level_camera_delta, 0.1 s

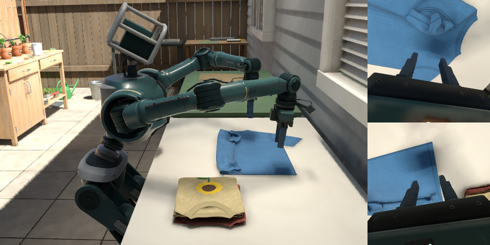R 322 471 1257, -10 99 1, -8 0 -100, 47. L 276 466 1602, -1 100 0, 9 1 100, 49. Base. Camera 1387, -1 30 95, 100 3 0

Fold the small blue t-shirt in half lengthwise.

R516514500499500497500 L464510507499500495497 B500500500
